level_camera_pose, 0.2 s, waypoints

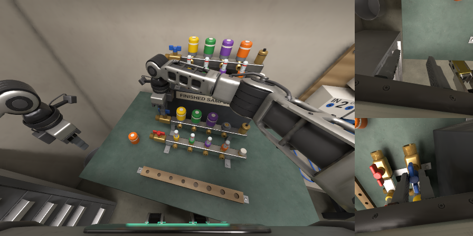R -61 395 374, 1 100 0, 24 -1 97, 19. L -352 378 201, 0 100 0, 91 0 -42, 51. Base. Head 0 50. Camera 1331, 0 77 64, 100 0 0
R485599344501600500524499597019 L412594300500600500591500458051 B500500500 E500500

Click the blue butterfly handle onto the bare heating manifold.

R485599344500600500524500597000 E500499
